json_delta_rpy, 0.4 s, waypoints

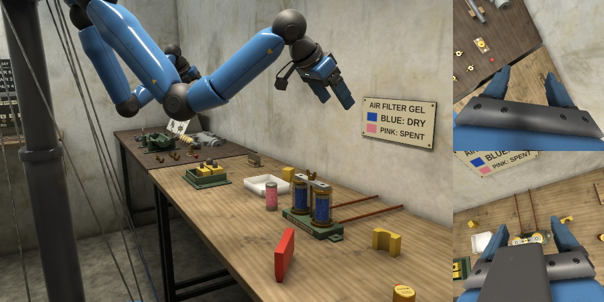R 586 -547 360, 65 5 -76, -5 -99 -10, 81. L 550 362 342, 55 16 -82, 69 -65 33, 66. Base. Camera -24 -1248 451, 39 89 -23, 91 -41 -5

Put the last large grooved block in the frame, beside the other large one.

{"right": {"position": {"x": 24.4, "y": -145.3, "z": 2.0}, "rotation": {"roll": -6.0, "pitch": -1.4, "yaw": 12.4}}, "left": {"position": {"x": 0.2, "y": -0.1, "z": -4.3}}, "base": {"forward": 0.0, "left": 0.1, "turn_left": 0.0}}
